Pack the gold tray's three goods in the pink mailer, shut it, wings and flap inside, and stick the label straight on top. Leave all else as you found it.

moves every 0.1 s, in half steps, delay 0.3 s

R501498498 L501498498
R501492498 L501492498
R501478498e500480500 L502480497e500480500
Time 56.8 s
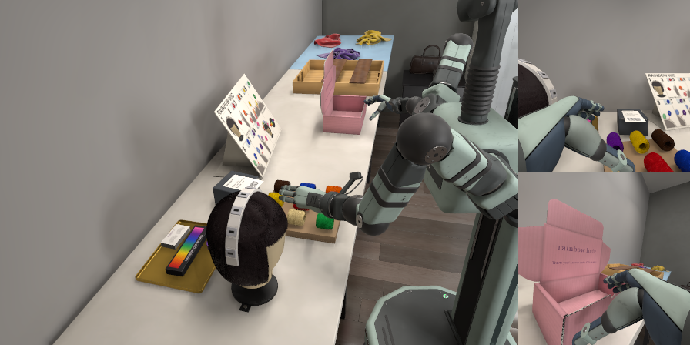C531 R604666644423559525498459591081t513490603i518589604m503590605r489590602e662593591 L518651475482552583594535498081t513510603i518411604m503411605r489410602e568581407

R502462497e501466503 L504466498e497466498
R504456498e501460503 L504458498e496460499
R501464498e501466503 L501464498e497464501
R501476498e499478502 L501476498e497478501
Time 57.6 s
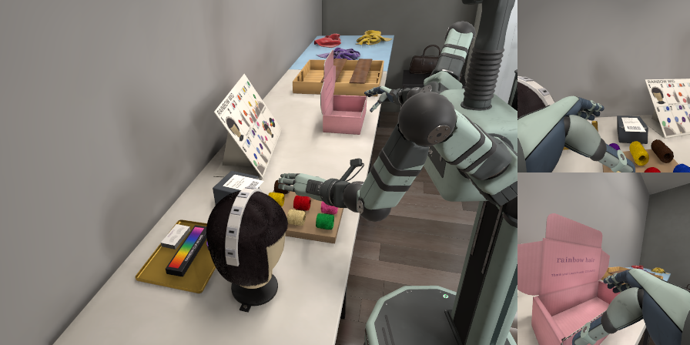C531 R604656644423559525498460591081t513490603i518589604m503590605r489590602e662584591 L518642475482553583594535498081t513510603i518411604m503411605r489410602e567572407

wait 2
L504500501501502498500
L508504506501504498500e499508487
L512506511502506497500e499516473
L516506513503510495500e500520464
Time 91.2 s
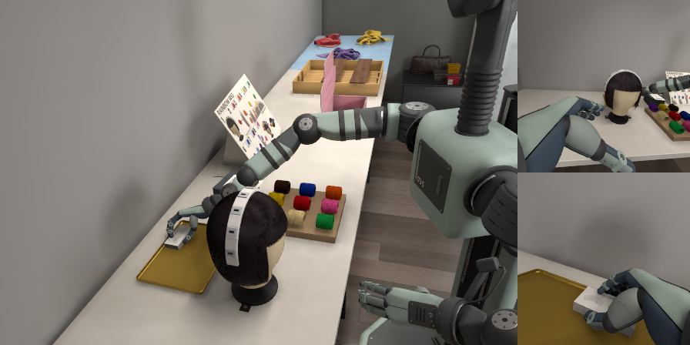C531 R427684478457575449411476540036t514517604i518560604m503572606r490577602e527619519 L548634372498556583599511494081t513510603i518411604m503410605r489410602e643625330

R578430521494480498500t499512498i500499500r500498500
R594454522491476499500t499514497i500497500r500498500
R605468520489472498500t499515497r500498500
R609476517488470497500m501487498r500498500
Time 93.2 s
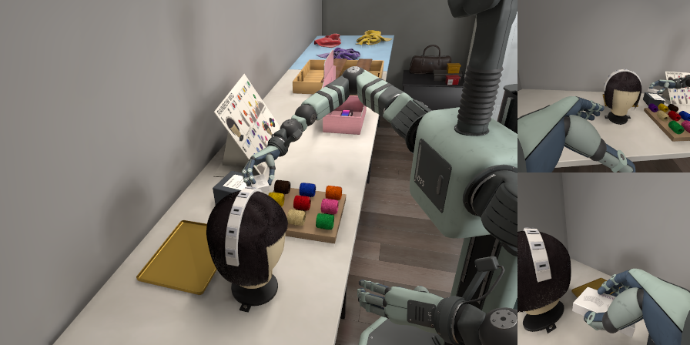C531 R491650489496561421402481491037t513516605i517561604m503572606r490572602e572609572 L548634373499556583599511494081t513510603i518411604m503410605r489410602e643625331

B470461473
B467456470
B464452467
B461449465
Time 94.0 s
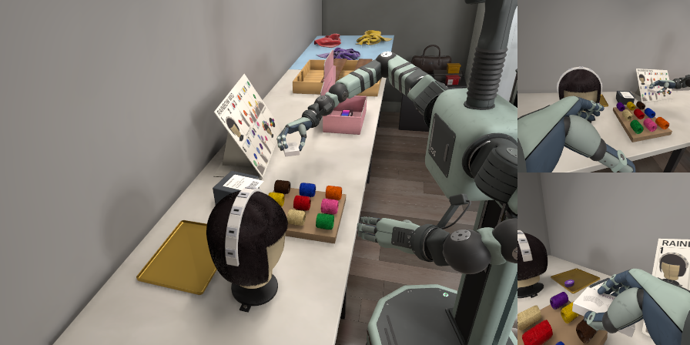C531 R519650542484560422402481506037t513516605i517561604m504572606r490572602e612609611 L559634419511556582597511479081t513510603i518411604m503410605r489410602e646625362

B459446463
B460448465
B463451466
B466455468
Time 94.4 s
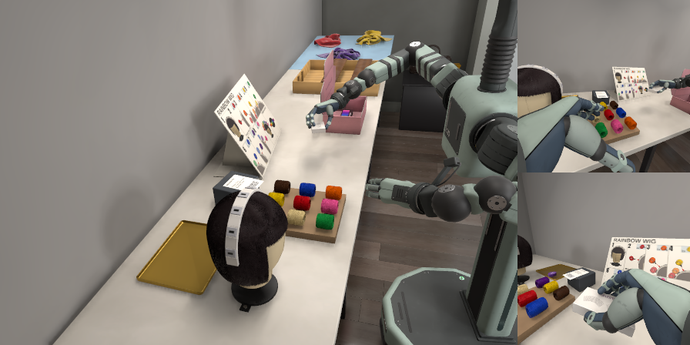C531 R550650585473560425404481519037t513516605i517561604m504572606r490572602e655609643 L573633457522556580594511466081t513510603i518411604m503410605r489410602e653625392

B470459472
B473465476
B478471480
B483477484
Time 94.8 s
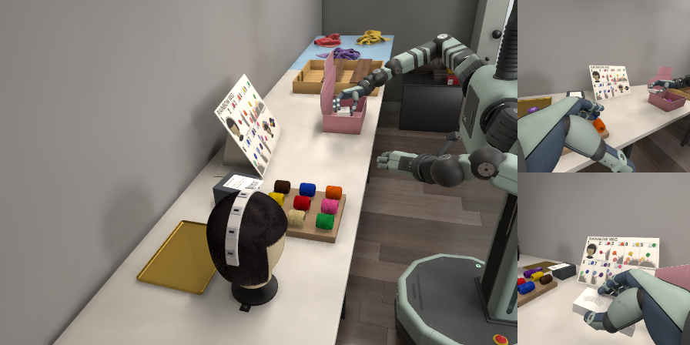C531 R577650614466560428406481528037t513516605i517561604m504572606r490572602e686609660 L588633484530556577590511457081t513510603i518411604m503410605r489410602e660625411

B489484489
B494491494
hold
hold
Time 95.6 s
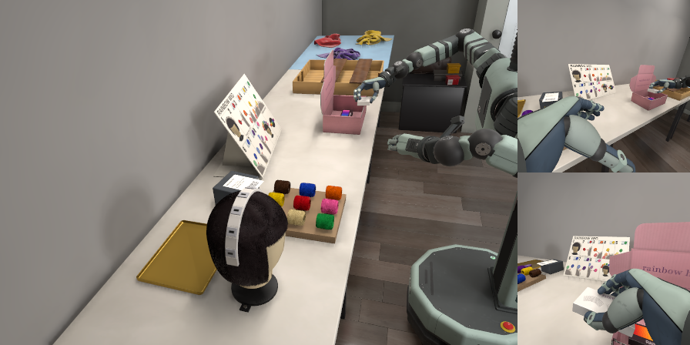C531 R595650630462560430408481534037t513516605i517561604m504572606r490572602e704608669 L597634500534556575587511452081t513510603i518411604m503410605r489410602e664625421

hold
hold
R491502532502492504500
R479506568503484507500
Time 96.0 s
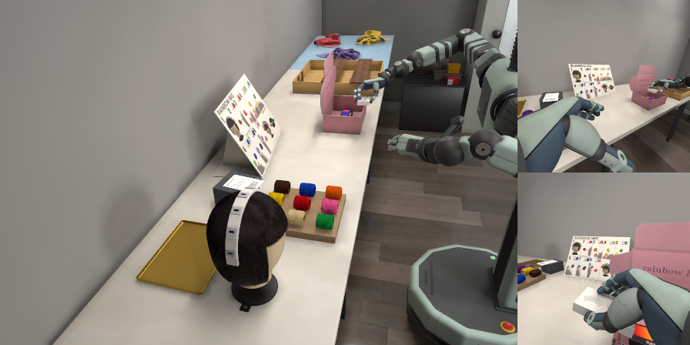C531 R596650630462560430408481534037t513516605i518560604m503572606r489572602e704609669 L598633500534556575587511452081t513510603i518411604m503410605r489410602e664625421

R473508583503482507500
R473508580503482509500t499513497i499499500m500488498r501499500
R474506579503482509500t499515497i499498500r501498500
R475506573504482508500t499517496m501487497
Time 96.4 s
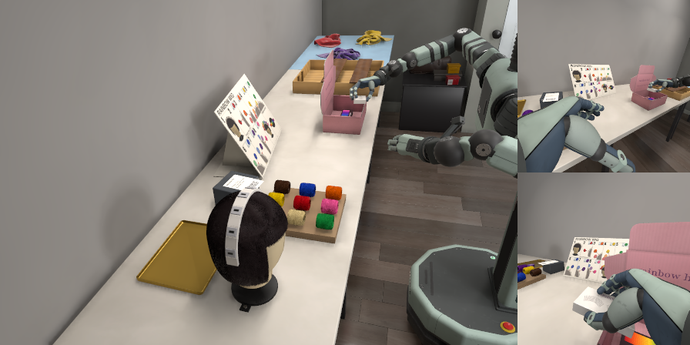C531 R593651639465560428406478527037t513516605i518560604m503572606r489572602e701608669 L598633500534556575587512452081t513510603i518411604m503410605r489410602e664625421

R486502543
R497500515
R503496499499500502500t499513497i500501500m501488498
Rt499511498i500502500r500499500
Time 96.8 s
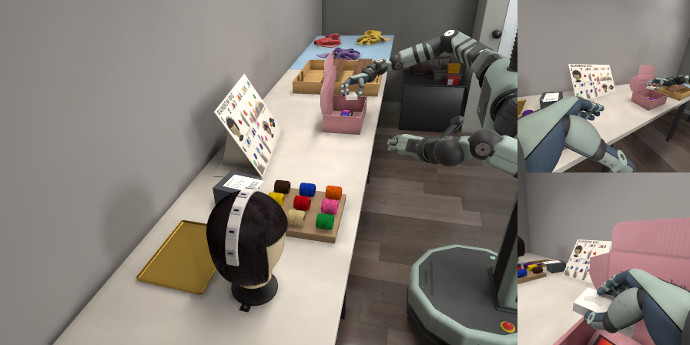C531 R587653656472561426405472513036t514517604i517559605m503571606r490572602e688609668 L597634500534556575587511452081t513510603i518411604m503410605r489410602e664625421

hold
R502500501i500501500m501489498
hold
R493508503507502497500
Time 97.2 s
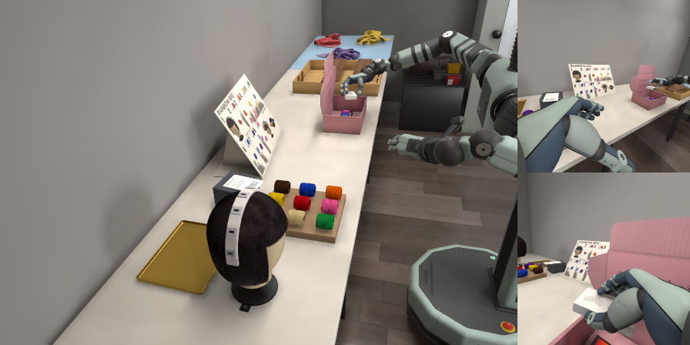C531 R587652656471560425405471513037t514516604i517560605m503571606r490572602e688609668 L598633500534556575587512452081t513510603i518411604m503410605r489410602e665625421

R476524508520504492500
R467548509526504491500
R473570508523502491500
R484586506515502496500
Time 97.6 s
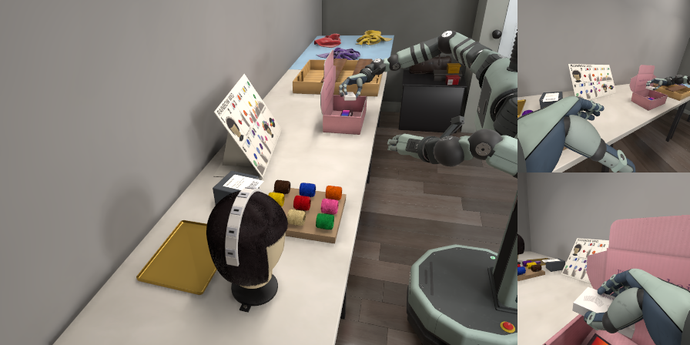C531 R585655657472565430405473513037t513516605i517560605m503571606r490572602e685608667 L598633500534556575587512452081t513510603i518411604m503410605r489410602e664625421

R493590503
R500580500
R504560498500500500500
R504536498t499506499m500494499
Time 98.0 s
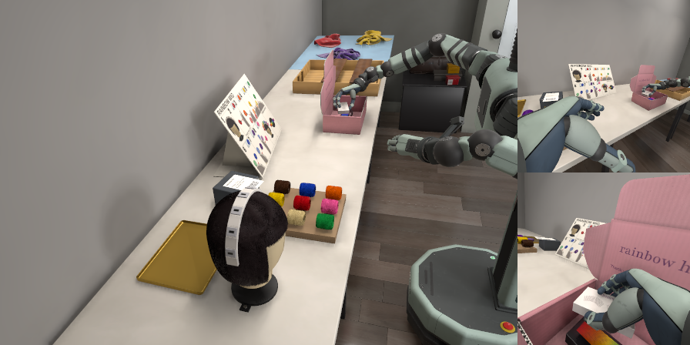C531 R580670659474574438404476511037t513516605i517560605m503571606r490572602e678610666 L597634500534556575587511452081t513510603i518411604m503410605r489410602e664625421

R501516498t500501500m500499500r500500501
Rt500499500i500501500m500501500r500501500
Rr500501500
Rt500499500i500502500m500501500r500502499
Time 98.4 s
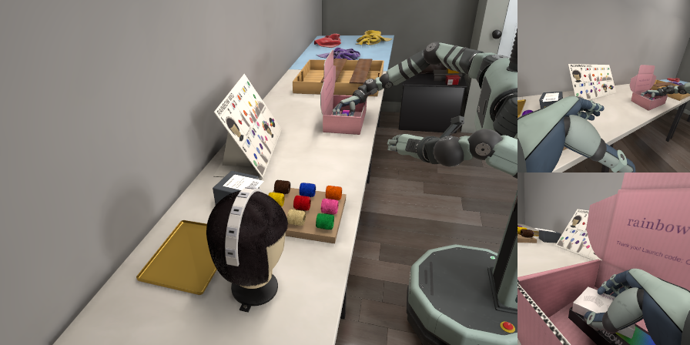C531 R581682659474574438404476511038t513515605i517560605m503572606r490572602e674618665 L598633500534556575587511452081t513510603i518411604m503410605r489410602e665625421

Ri500502500m500501500r500502500
Rt500495500i500507500m500505500r500505500
Rt499489500i500511501m501507500r500507500
Rt499491500i500510501r500505500
Rt499495500m501502500r500502500
R503498499i500503500m500499500r500499500
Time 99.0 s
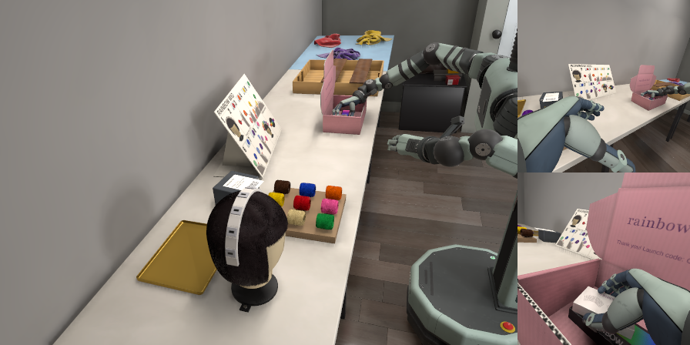C531 R581682659474574438404476511044t514513605i517563605m502575606r490575602e674619665 L598633500534556575587511452081t513510603i518411604m503410605r489410602e665625421

Rm500497500r500498500
Rr500497500
Rm500497500r500497500
Rm500497500r500497500
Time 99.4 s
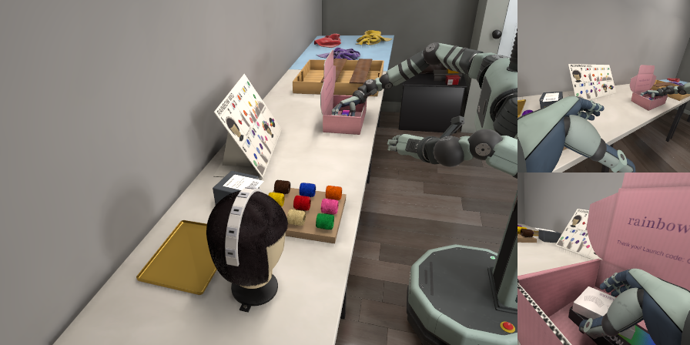C531 R581682659474574438404476511059t513504605i517574605m503578606r490578602e674619665 L598633500534556575587511452081t513510603i518411604m503410605r489410602e665625421

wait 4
R501496498
hold
hold
hold
R503454499
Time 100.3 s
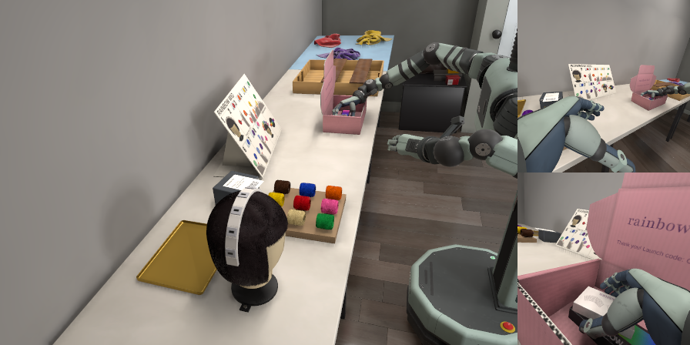C531 R581682659474574438404476511057t513504605i517574605m503575606r490575602e674618665 L598633500534556575587511452081t513510603i518411604m503410605r489410602e665625421

R503408499
R504388491
R504396479498500499500t500499500i500501500r500501500
R505420450494498498500e528462502
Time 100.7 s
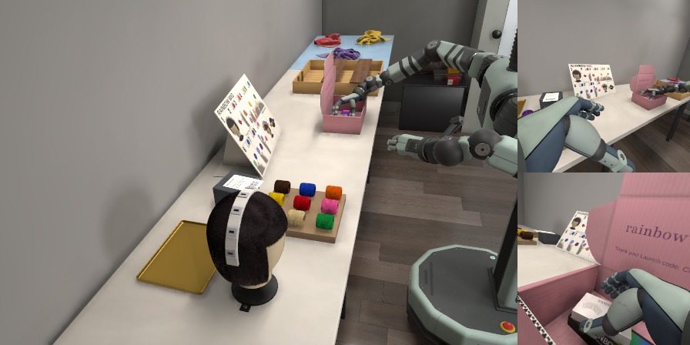C531 R580672659474574438404476511057t513504605i517574605m503575606r490575602e676612665 L597633500534556575587511452081t513510603i518411604m503410605r489410602e665625421

R505448421489496498500t500498500i500502500m500501500
R504470404487494498500r500501500
R502480396487494498500t500498500i500502500m500502500r500502500
R505486392487494498500
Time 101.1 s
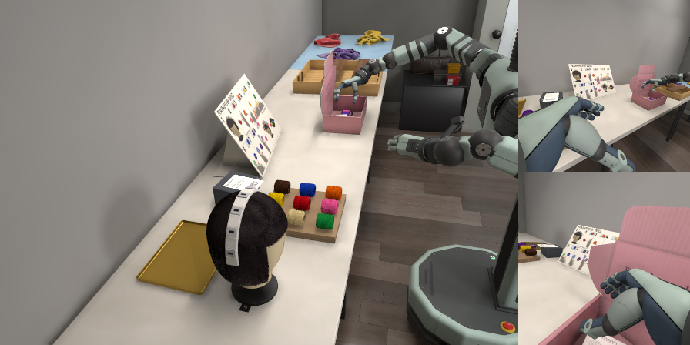C531 R581656651475572436403477511058t512504605i517575605m503575606r490576602e681604666 L598633500534556575587511452081t513510603i518411604m503410605r489410602e665625421

R505486392487496498500t500498500m500502500r500502500
R503486394485496497500i500501500
R505488400487496498500
R505492438491496499500
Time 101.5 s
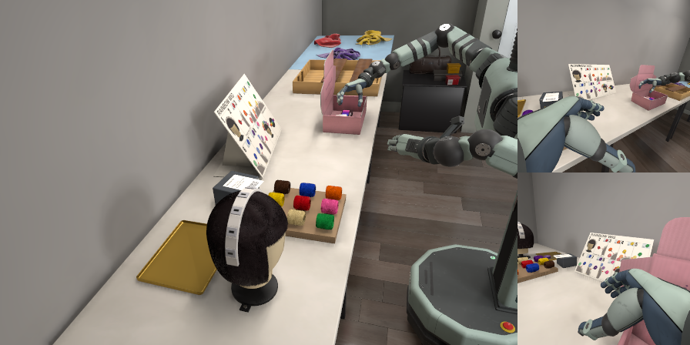C531 R581651625479565427403479510062t512502605i518577606m503577606r490578602e681601665 L598633500534556575587511452081t513510603i518411604m503410605r489410602e664625421

R503496478
hold
hold
hold
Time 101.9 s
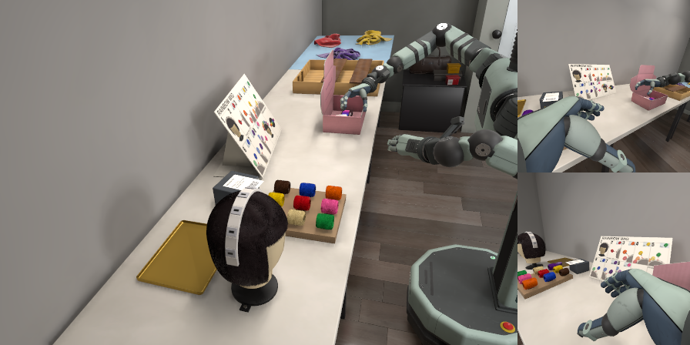C531 R581650611482560422402481509064t512501605i518577606m503578606r490578602e678600664 L597634500534556575587511452081t513510603i518411604m503410605r489410602e664625421

hold
B502502501
B506507505
B512514511
B519522517
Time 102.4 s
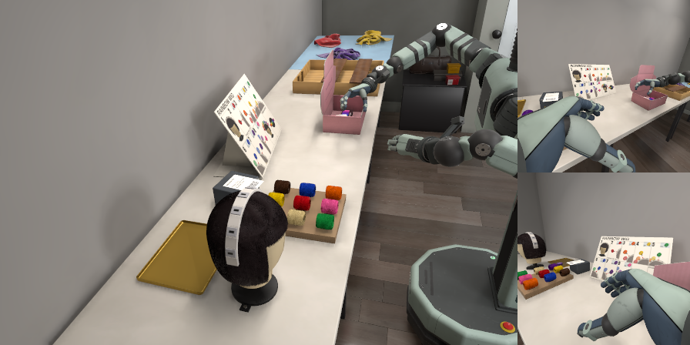C531 R581650611482560422402481509064t512501605i518577606m503578606r490578602e677600663 L598633500534556575587511452081t513510603i518411604m503410605r489410602e664625421

B525530523
B530537528
B535542532
B539546535
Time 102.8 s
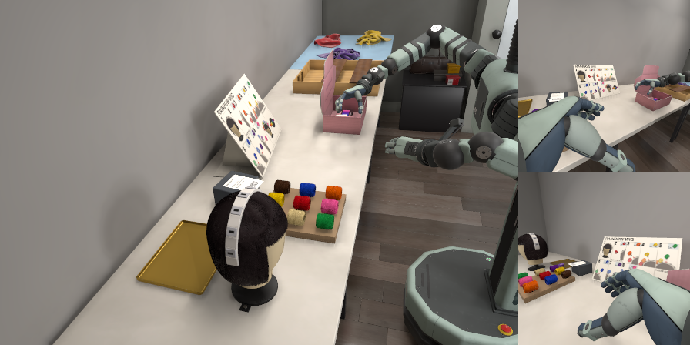C531 R571650602484560422402481505064t512501605i518577606m503578606r490578602e661600656 L592633492531556577589512455081t513510603i518411604m503410605r489410602e660625413

B541550537
B542552539
B543553540
B543553540
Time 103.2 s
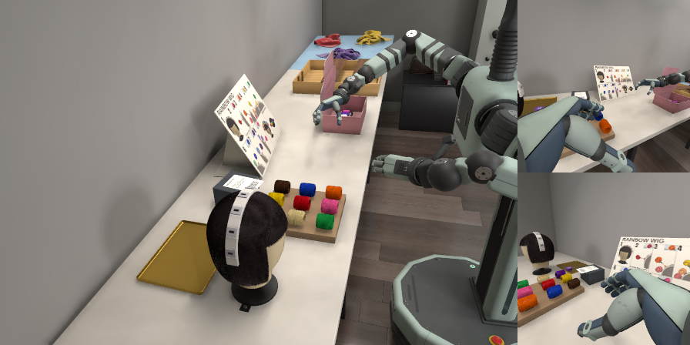C531 R544650576492560420402481495064t512501605i518577606m503578606r490578602e628600638 L576633468524556579593511464081t513510603i518411604m503410605r489410602e652625396

B542552539
B540549537
B537545534
B533540530
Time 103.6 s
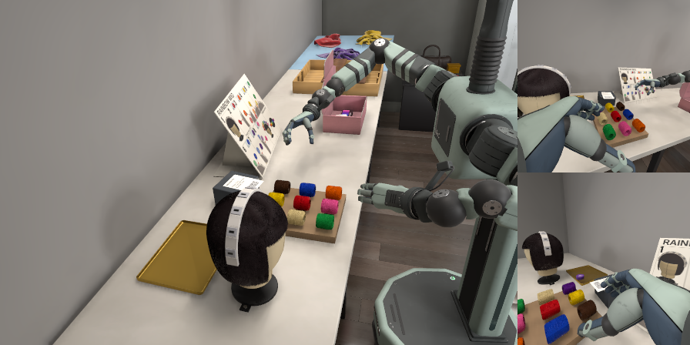C531 R520650545501560420403481485064t512501605i518577606m503578606r490578602e601600619 L562633441515556581596511474081t513510603i518411604m503410605r489410602e647625380

B529534526
B524528521
B517520516
B511513510
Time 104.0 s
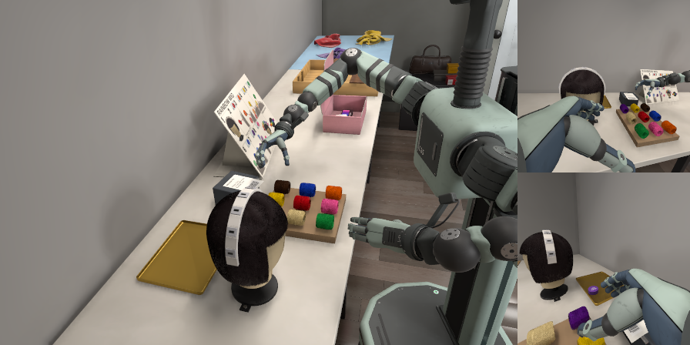C531 R499650512509560421405481475064t512501605i518577606m503578606r490578602e572600594 L552634412507556583598511484081t513510603i518411604m503410605r489410602e642625361

hold
hold
hold
R464514486502502501500 B500500500
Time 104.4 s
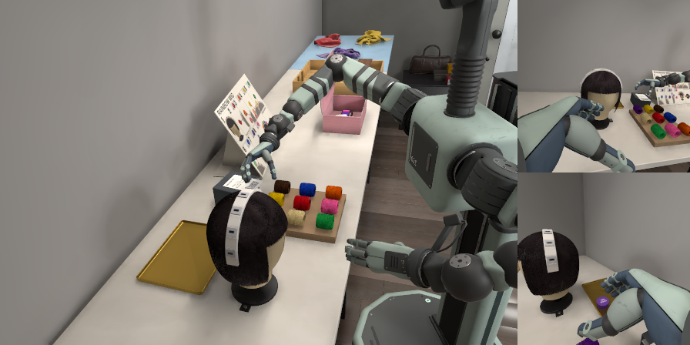C531 R490650495513560421406481470064t512501605i518577606m503578606r490578602e559600581 L548634399503556583599511489081t513510603i518411604m503410605r489410602e641625352

R422528465502506504500
R406536457504506505500
R409534460504508505500
R414530464504508505500
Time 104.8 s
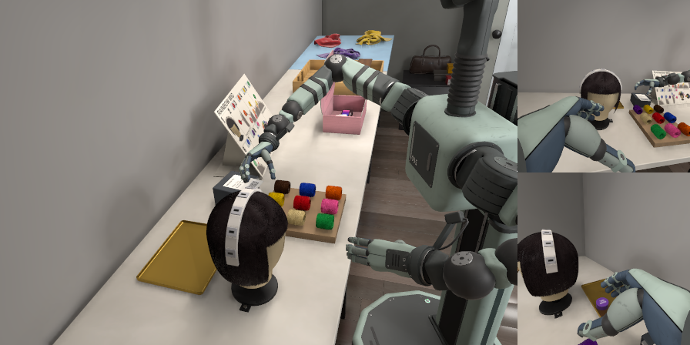C531 R487650495512561421406481471064t512501605i518577606m503578606r490578602e556600579 L549633400502556583599512489081t513510603i518411604m503410605r489410602e640625352

R415530465504508505500
R411532464504508505500
R415532465504508505500
R450520478
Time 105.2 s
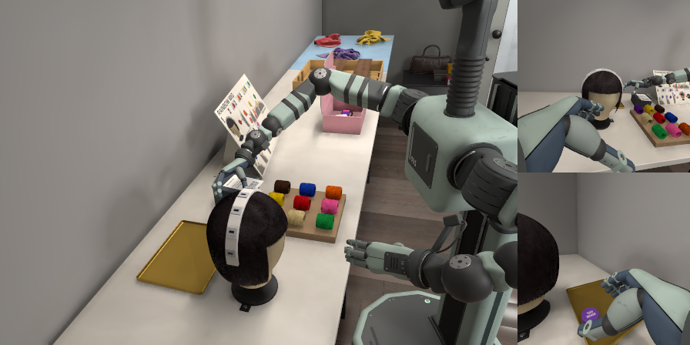C531 R464659485506564423406479475064t512501605i518577606m503578606r490578602e540608559 L548634399502556583599511489081t513510603i518411604m503410605r489410602e640625352

R484504494
R499496504
R502496504499502502500
hold
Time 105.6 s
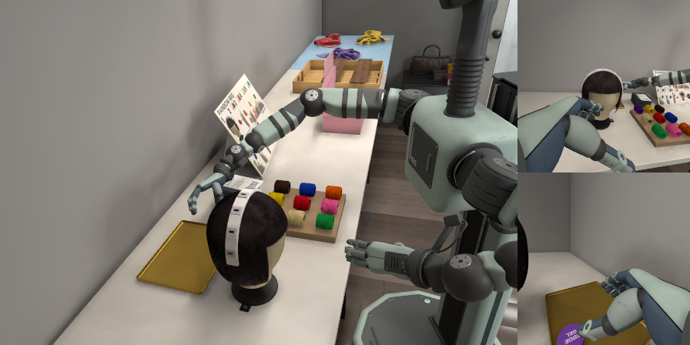C531 R450665479502566425405477478064t512501605i518577606m503578606r490578602e535616547 L548634398503556583599511489081t513510603i518411604m503410605r489410602e640625352

R502500501
R504504498503500499500r500499500
R515524481514500500500t500502500i500499500m500499500
R527546460526502501500t500507500i500496500m500498499
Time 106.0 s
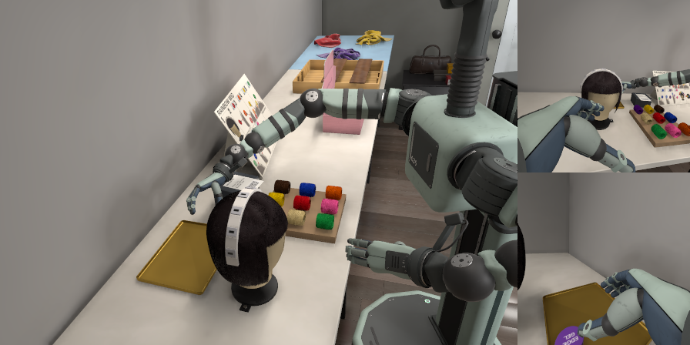C531 R450665479501565424405477479064t512501605i518577606m503578606r490578602e535616547 L548633399502556583599512489081t513510603i518411604m503410605r489410602e641625352

R532558449532502502500t500501500i500499500m500499500
R529562452531502501500t500504500i500497500m500498500
R518558469521502502500t500497500i500502500m500501500
R508552488510500499500t500499500i500499500m500498500r500499500
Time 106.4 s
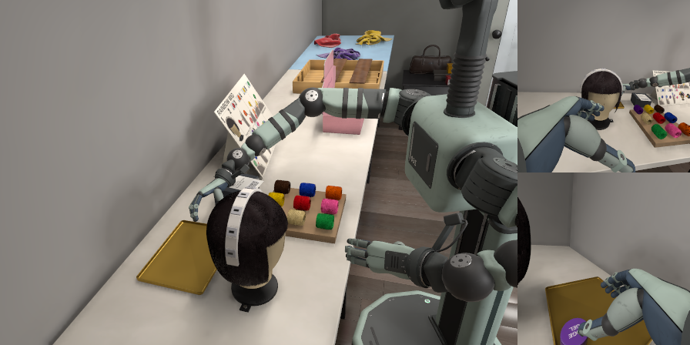C531 R453672474501575433405480476059t512504605i518575606m503576605r490577602e533613541 L548633399502556583599511489081t513510603i518411604m503410605r489410602e641625352

R494532498503500499500t500501500m500499500r500497500
R484512502t501508500i500495500m500497500
R487510501t500499500i500499500m500499500
R496516502t500503500i500499500m500499500r500496500
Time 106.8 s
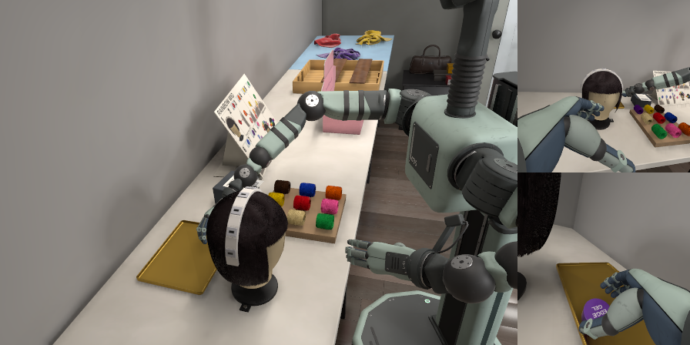C531 R456683468500583444405483474060t512503605i518576606m503576605r490577602e532615536 L548634398502556583599511489081t513510603i518411604m503410605r489410602e640625352

R502516501t498499500i500501500r500499500
hold
Rt496501500i500498500m500497500r500498500
Rt496505500i500494500m500493500r500495500
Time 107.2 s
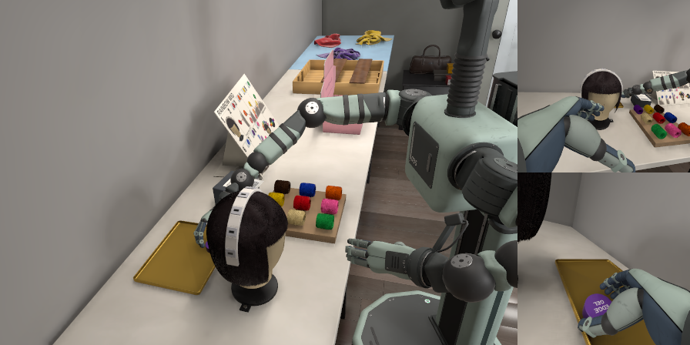C531 R454686468500582443405482475055t516505605i518573606m503574605r490573602e532619533 L548633399502556583599512489081t513510603i518411604m503410605r489410602e640625352

Rt496509500i500491500m500490500
Rt496499500i500496500m500495500r500495500
Ri500496500m500495500r500495500
Rt496504500m500500499r500493500
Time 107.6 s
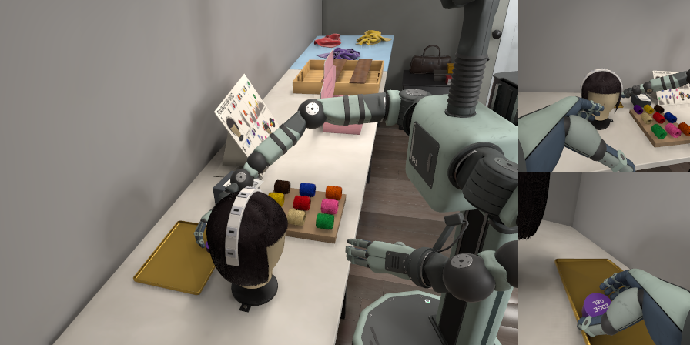C531 R454686468500583444405483475051t517506605i517569606m503569605r490570602e532619533 L548633399502556583599512489081t513510603i518411604m503410605r489410602e640625352

Rt496511499i500495499m500498499
Rt497518498i500492498m500497499
Rt496518498
Rt496519498i500493499m500493499r500498500
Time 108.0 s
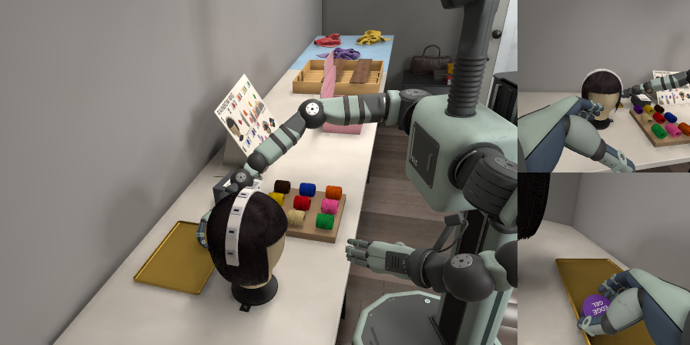C531 R453686468500583444405483475046t517506605i517564606m503565605r490563602e532619533 L548634399502556583599512489081t513510603i518411604m503410605r489410602e640625352

Rm500491499r500495500
Ri500494499r500496499
Rr500496499
R503488502
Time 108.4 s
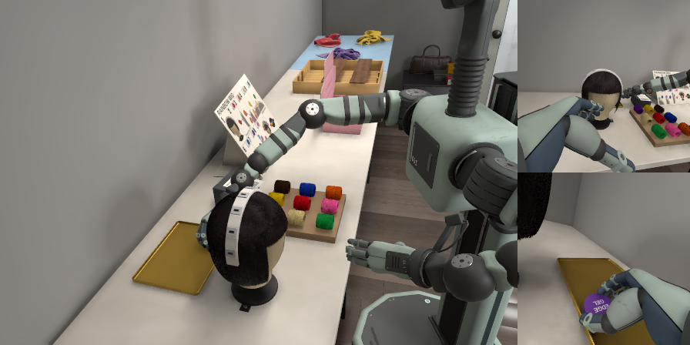C531 R454686468500583444405483474038t518510605i518558605m503565605r490560603e532619532 L548633399502556583599512489081t513510603i518411604m503410605r489410602e640625352

R506448506t495517497i500496499
R508410510t496513498i500498500m501493498r500498499e507438533
R520396513497500501500t497510499i499500500e510430538
R540408512494498498500t498509499m501494498
R560426514489496498500t498508499i500501500r501498500
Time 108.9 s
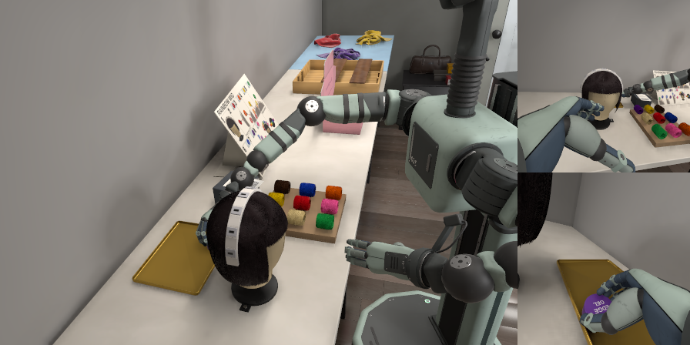C531 R454682468500583444405483474038t517511605i518558604m503565606r489560602e532615534 L548634399503556583599511489081t513510603i518411604m503410605r489410602e640625352

R578446513488494497500m500494499r501499500
R589462514483494496500t499512499i500498500m500493499
R596472514482494495500t499516498i500496499m500492498r500498499
R598474512482494495500t500518498i500495499m500491498r500497499
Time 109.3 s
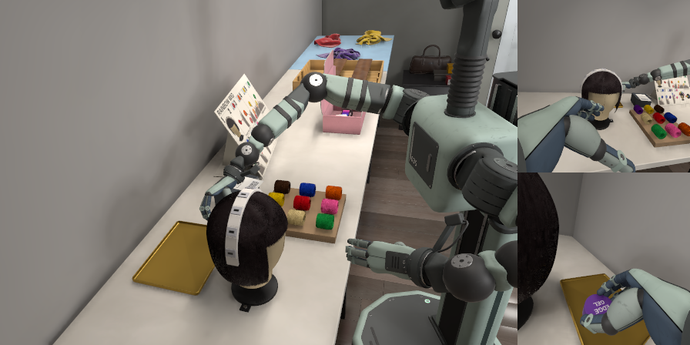C531 R464662471502579439405482474039t516510605i517558605m504565605r489561602e538598549 L548633399502556583599512489081t513510603i518411604m503410605r489410602e640625352

R598476512483494496500t500516498
R598478512483492496500t500515498i500496499r501498500e538508566
R598476512482492495500t499512498i500498499m500492498e540512566
R595476513482494495500
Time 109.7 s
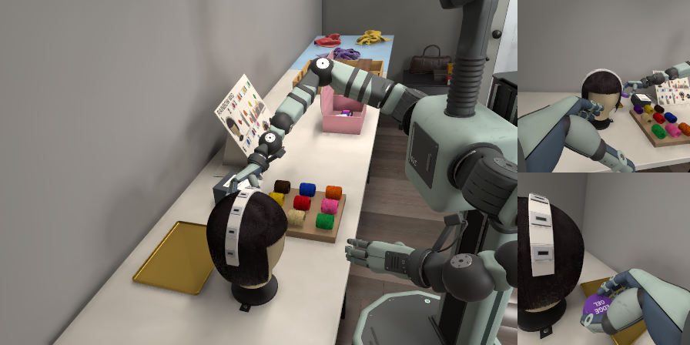C531 R484655472506571430406481473038t516511605i518558605m503565605r489561602e546594563 L548633399502556583599512489081t513510603i518411604m503410605r489410602e640625352

R575482510486496496500t498509499i500499500m500493498
R538490504t498507499i499500500
Rt498509499i499499500
R500500500500498500500
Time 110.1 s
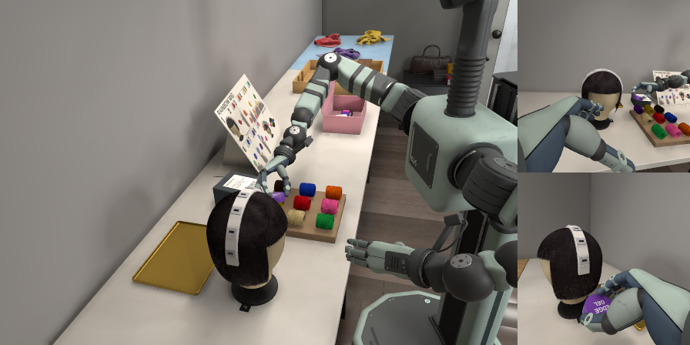C531 R504650474511561422406481471038t517511604i518558604m503565605r490561602e554596575 L548633399502556583599511489081t513510603i518411604m503410605r489410602e640625352

Rt499510499i500499500
Rt499511499m501493499
B500499500
Rr500498500 B498495498
